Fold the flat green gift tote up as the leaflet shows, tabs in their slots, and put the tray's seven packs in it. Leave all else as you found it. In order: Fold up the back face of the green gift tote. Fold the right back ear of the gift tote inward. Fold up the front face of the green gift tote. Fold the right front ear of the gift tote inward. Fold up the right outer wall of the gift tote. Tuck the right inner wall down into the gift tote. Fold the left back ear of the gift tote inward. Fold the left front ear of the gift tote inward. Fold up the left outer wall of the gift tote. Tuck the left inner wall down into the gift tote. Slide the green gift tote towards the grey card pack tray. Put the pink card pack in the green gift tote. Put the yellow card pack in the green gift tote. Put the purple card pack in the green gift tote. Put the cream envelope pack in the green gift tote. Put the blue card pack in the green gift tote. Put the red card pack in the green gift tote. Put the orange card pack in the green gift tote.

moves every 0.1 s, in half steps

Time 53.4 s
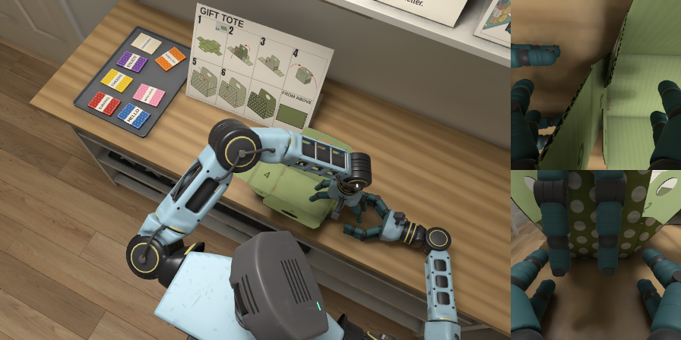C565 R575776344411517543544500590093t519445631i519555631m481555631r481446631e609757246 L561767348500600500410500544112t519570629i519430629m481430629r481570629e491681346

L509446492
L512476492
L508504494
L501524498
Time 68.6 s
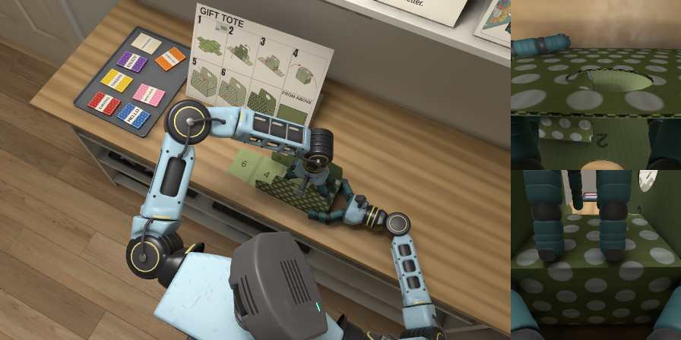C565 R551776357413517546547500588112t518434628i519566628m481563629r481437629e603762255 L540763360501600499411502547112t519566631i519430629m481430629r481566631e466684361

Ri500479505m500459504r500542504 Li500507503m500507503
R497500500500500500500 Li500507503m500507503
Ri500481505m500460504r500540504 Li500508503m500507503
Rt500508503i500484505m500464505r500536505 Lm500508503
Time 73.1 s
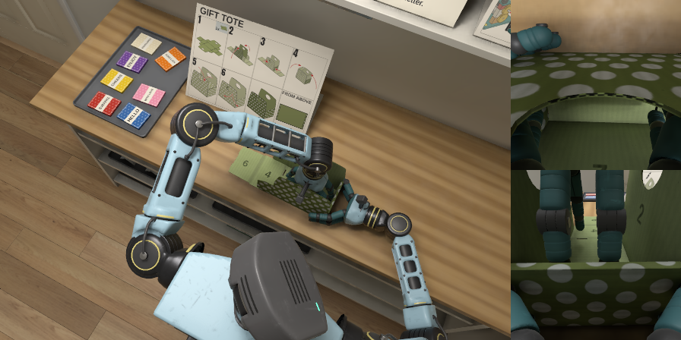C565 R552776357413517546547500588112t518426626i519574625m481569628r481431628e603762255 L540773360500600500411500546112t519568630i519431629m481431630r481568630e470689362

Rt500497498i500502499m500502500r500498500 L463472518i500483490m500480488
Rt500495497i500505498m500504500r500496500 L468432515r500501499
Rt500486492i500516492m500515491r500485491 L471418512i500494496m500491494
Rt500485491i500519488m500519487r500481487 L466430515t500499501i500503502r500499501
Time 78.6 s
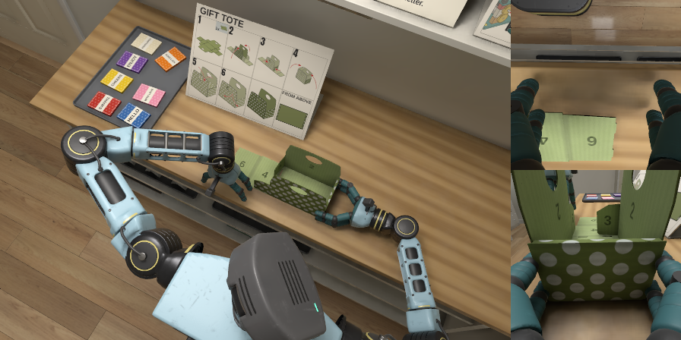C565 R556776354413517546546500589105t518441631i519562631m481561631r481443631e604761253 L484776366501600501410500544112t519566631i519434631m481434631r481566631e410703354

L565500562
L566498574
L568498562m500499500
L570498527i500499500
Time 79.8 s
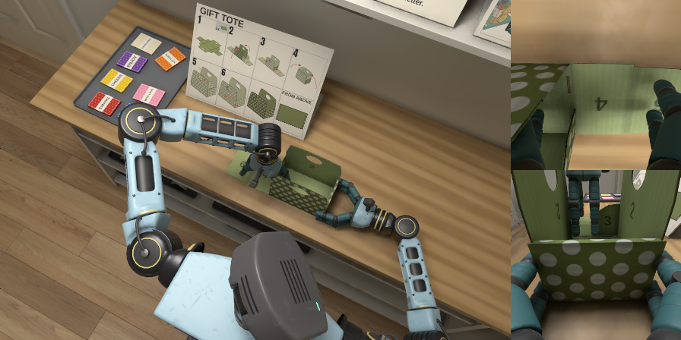C565 R556776354412516545546500589105t518442631i519562631m481561631r481443631e604761253 L511776372500600500410500544112t519566631i519434631m481433631r481566631e438698366

hold
hold
hold
L498462499
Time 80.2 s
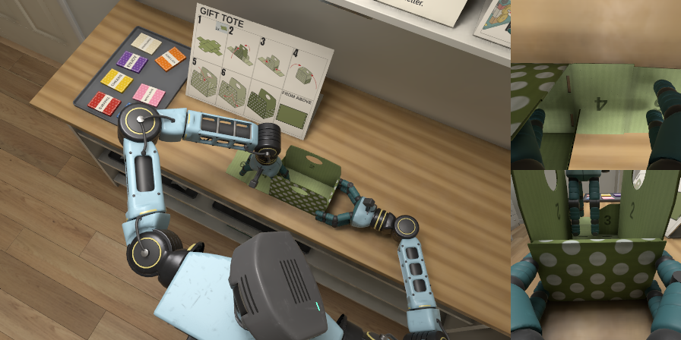C565 R556776354412516545546500589105t518442631i519562631m481561631r481443631e604761253 L511776372500600500410500544112t519566631i519433631m481434631r481566631e438698366

L494426500m500499500r500501500
L478408510
Ri500445499m500445498r500556494 L453420523t500502499i500499499m500498499r500502499
L419446546
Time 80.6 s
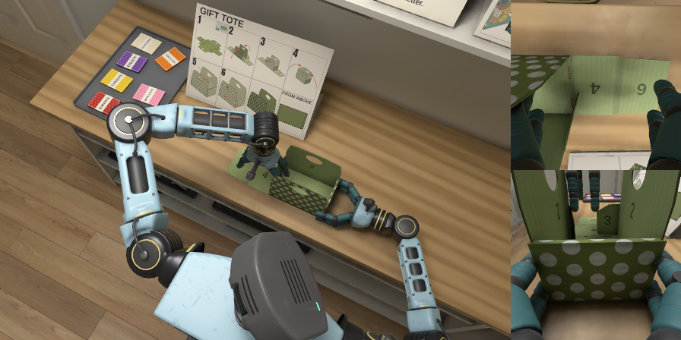C565 R556776354412516545546500589105t518442631i519562631m481561631r481443631e604761253 L508764374501600500410501544112t519566631i519432630m481433631r481567631e432694363

R497494500497500495500 L389470563t500505497i500496497m500496497r500504497
R489470504489500479500 L371494571i500497498
R478440510480500462500 L365510573500500503500t500505497i500495497m500495497r500505497
R470420513475500449500 L363522571t500504498i500496498m500495497r500505497e422530458
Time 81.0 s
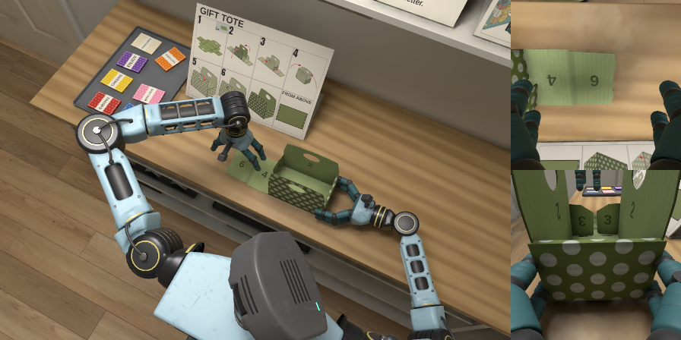C565 R555772355414526544546500589105t518442631i519563631m481561631r481443632e608757254 L488761385501600500410501544112t519571628i519429628m481430628r481570628e416698357

R464412517472500444500 L362526570t500506496i500494496m500493496r500507496e429530457
R460414518472500441500 L362530570t500505496i500494496m500494496r500506496e439528457
R453418520472500441500 L367530564t500504497
R446424525472500441500 L405522545
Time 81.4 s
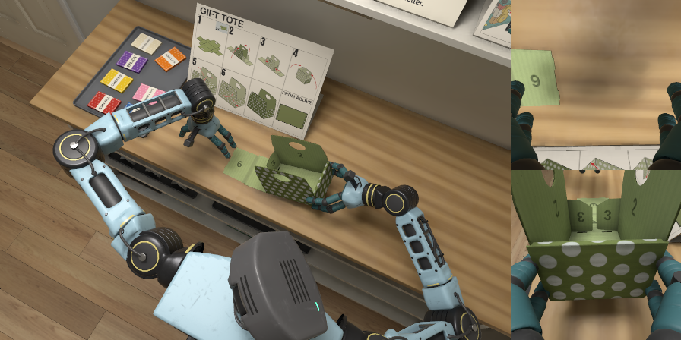C565 R548758358428558538546499589105t518442631i519563630m481562631r481443632e614744268 L466765397501600499410501544112t519577624i519423624m481423625r481577624e405703350

R438432528469500441500 L448512523
R435440531470502440500
R431448533470502440500
R424454535469500438500
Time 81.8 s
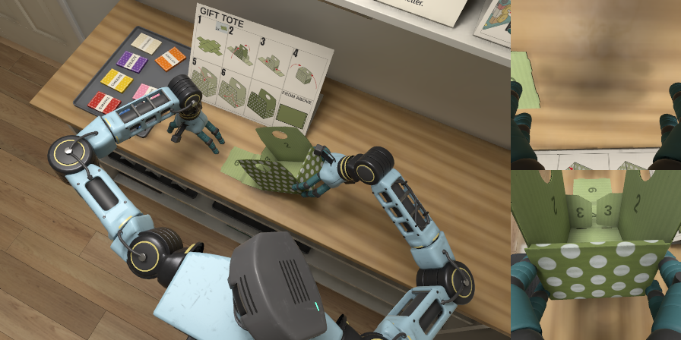C565 R538748364451583527545498589105t518442631i519563630m481562631r481444632e607730291 L459767400500600500410500544112t519578623i519422623m481422624r481578624e403705348

R430464532472500444500
R472484508490500478500e463454539
R528512480510500519500e544532456
R570538460525500551500t501533502m500443497e599586390
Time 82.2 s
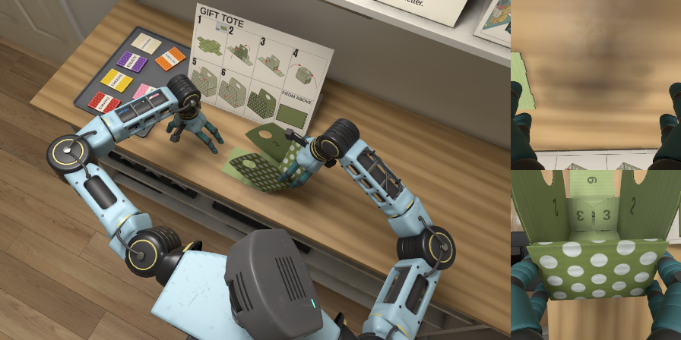C565 R532745367467592519545498589105t518442631i519563630m481562631r481444632e598720301 L458767400500600500410500544112t519578623i519422623m481422624r481578624e403705348

R586554453530500563500
R581564456531500565500
R571572461531500565500
R564580466531500565500
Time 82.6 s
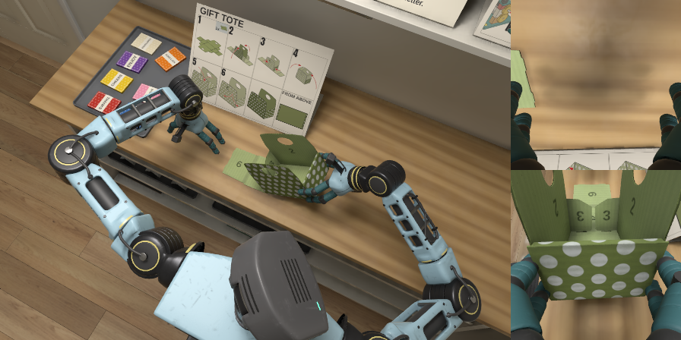C565 R545754360436570533546499589105t519442631i519563630m481562631r481444632e613738276 L459767400500600500410500544112t519578623i519422623m481422624r481578624e403705348

R560586468531500562500 L501502496
R551584475529502558500 L512516492
R540578482525502551500 L522532487
R529574488523502547500 L529546485
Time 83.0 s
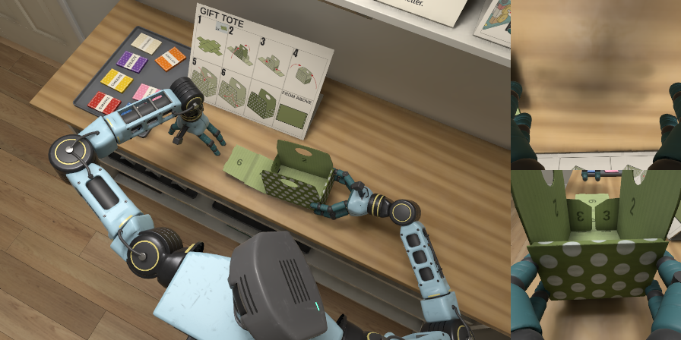C565 R553767356418538542545500589105t519442631i519563630m481562631r481444632e612751257 L461769399500600500410500544112t519578623i519422623m481422624r481578624e404705349

R522568490521502543500 L529546485
R515548492515502529500 L522534487
R508526494508502515500
hold
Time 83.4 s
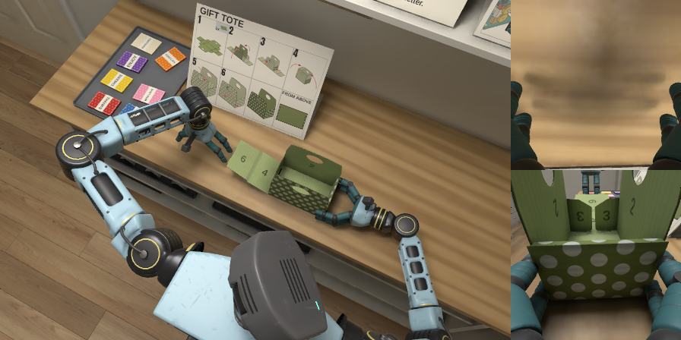C565 R556776355413518545546500589105t519442631i519563630m481562631r481444632e605760253 L465776397500600500410500544112t519578623i519422623m481422624r481578624e406705351

hold
R500498497
hold
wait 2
R503498497
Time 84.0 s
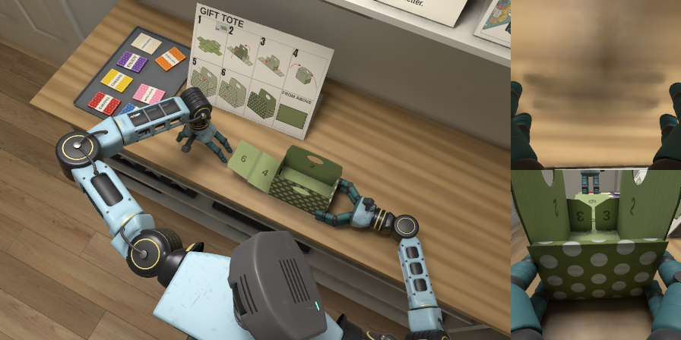C565 R556776355413517545546500589105t519442631i519563630m481562631r481444632e605760253 L465776397500600500410500544112t519578623i519422623m481422624r481578624e406705351

L501498498
hold
hold
L500498497
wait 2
L522492487
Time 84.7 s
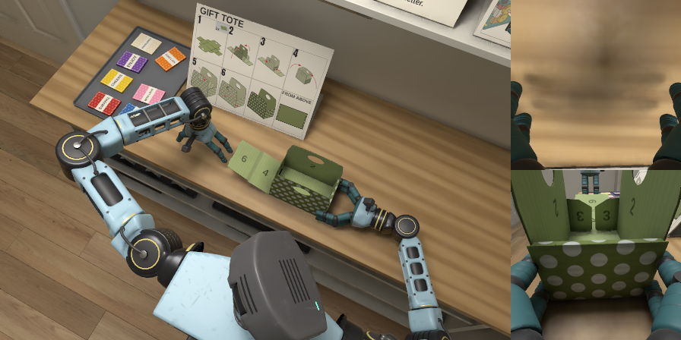C565 R556776355413518545546500589105t519442631i519563630m481562631r481444632e605760253 L465776397500600500410500544112t519578623i519422623m481422624r481578624e406705351

L544484477m500501500
L558468471t500497502i500505503m500506503r500495503
L560454468i500504502m500503502r500497502
L562446466t500493503i500512505m500511505r500489505
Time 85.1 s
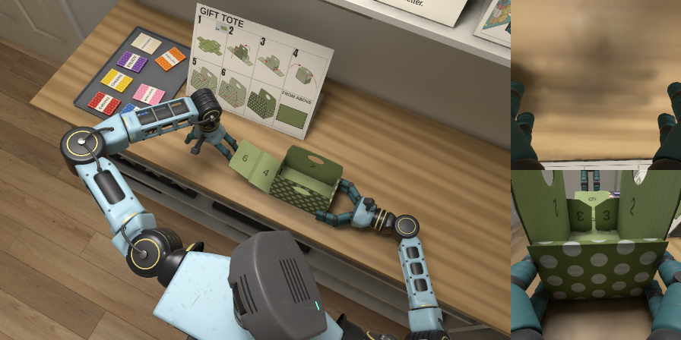C565 R556776355413517545546500589105t519442631i519563630m481562631r481444632e605760253 L473771394500600500410500544112t519576625i519424625m481426625r481575625e409703353

L568448461t500484506i500525508m500524508r500475508
L578456459t500474508i500540509m500540509r500460509
L585466457t500466508i500548506m500548506r500451506e553468528
Ri500443499m500444497 L586474456t500506500i500487498m500488498r500512498
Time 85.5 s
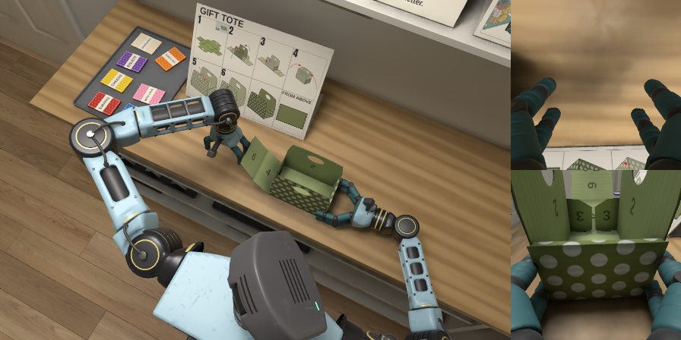C565 R556776354413518545546500589105t519442631i519563630m481562631r481444632e605760253 L485764387500600500410500544076t519551633i519459635m481459635r481542635e416699357

L584478456t500513498i500477496m500477496r500522496
L579484458t500519496i500469495m500466494r500531495
L574490461m500478493
L566498464m500485494
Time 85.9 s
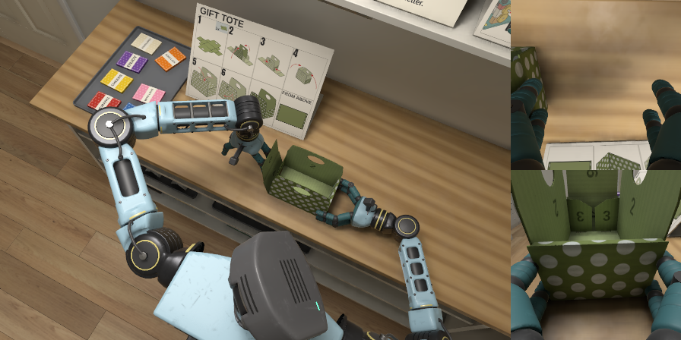C565 R556776354413517545546500589105t519442631i519563630m481562631r481444632e605760253 L499761380499600500410499544112t519565631i519436631m481435631r481564632e426695361

L556506469t500501500
L537516479
Rt500534502m500445498 L522524484i500497499
L511524491i500491497m500482492
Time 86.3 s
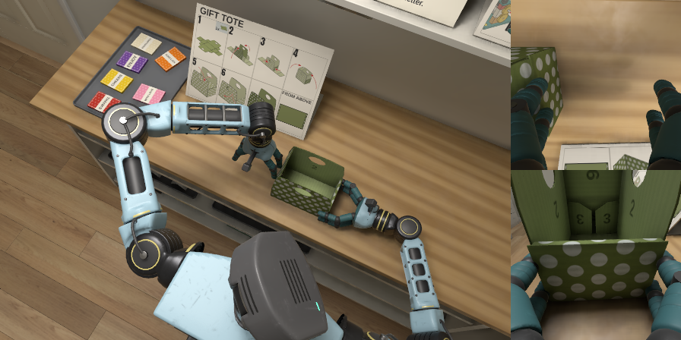C565 R558776354413518546546500589105t519442631i519563630m481562631r481443632e606759252 L506762377500600500410500543106t519566631i519444634m481444634r481566631e432695363

Li500487496m500478491
Rt500533502i500442499m500443497r500554494 Li500484495m500475490
Li500482494m500473489
Li500481493m500471487
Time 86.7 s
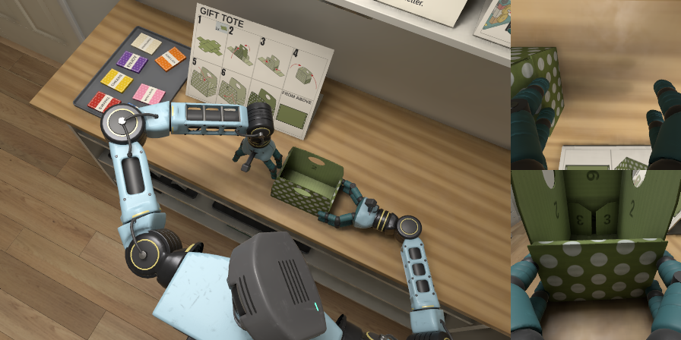C565 R558776354413519545546500589105t518442631i519563630m481562631r481443632e606759253 L506763377502600499410502543106t519566631i519444634m481444634r481566631e431695363

Li500479492m500470486
Li500478491m500469485
Li500477490m500468483
Li500476489m500467482
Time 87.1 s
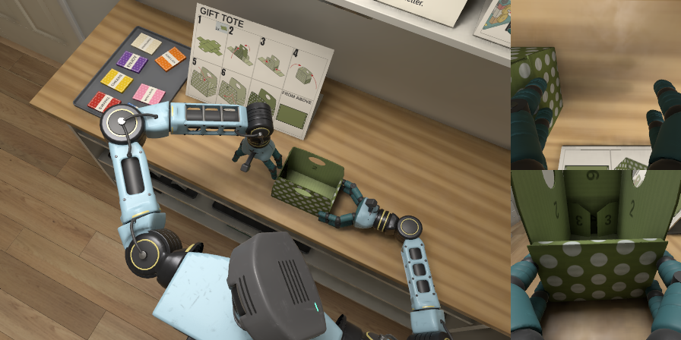C565 R558776354413519545546500589105t518442631i519563630m481562631r481443632e606759252 L506763377502600499410502543109t519566631i519441633m481442634r481566631e431696363

Li500475489m500466481
Rt500529503i500449502m500449500r500548497 L504506495i500475488m500466481
Rt500524503i500456503m500456502r500541499 L487500502i500475488m500466480
Rt500521503i500460504m500461502r500537500 L476488509i500475487m500466480
